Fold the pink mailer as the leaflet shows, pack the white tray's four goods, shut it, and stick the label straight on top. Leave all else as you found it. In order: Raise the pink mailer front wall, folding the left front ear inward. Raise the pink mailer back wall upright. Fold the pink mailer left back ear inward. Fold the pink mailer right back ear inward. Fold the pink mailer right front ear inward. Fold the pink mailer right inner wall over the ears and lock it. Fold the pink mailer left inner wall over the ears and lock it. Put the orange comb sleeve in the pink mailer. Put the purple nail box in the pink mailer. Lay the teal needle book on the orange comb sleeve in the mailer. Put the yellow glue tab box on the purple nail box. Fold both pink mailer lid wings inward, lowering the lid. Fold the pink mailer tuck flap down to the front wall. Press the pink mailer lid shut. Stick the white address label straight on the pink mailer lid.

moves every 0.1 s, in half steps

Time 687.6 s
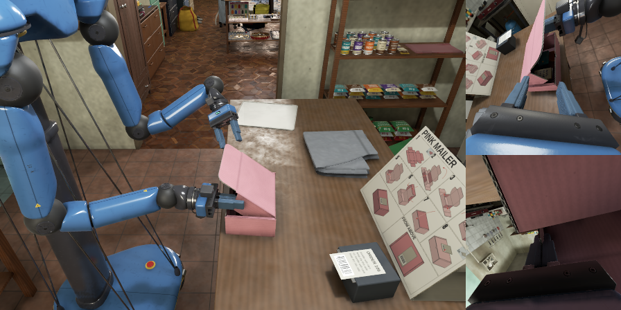C534 R505661427599500484516492598006e375648403 L495649487525555420421559515056e408648518

L495468474442534469500
L495474480456526472500
L496482486468518479500
L497492495484510490500
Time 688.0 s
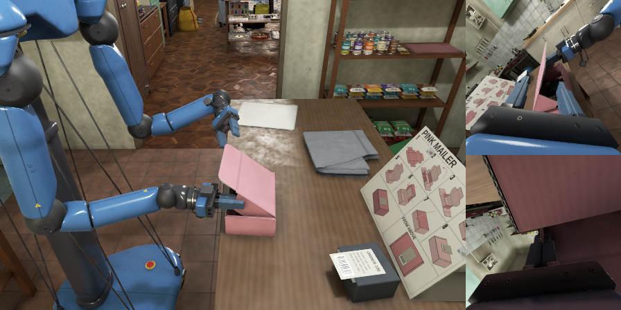C534 R505661427599500484516492598006e375648403 L494643483514519403438578506056e410647520

L499498498
hold
hold
hold
L505506469500500500484
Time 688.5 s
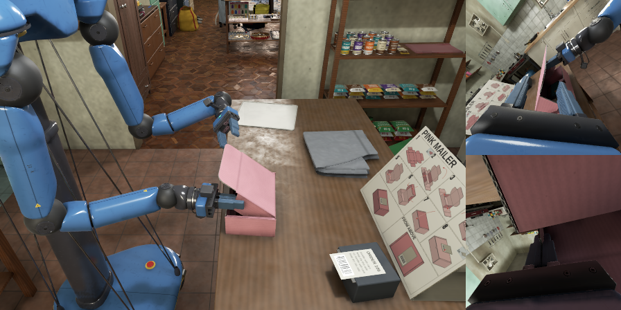C534 R505661427599500484516492598006e375648403 L494643483513517402439579506056e410647520

L511512438499502498500
L510514431501502497500
L508512441501500497460
L506506466499500498460
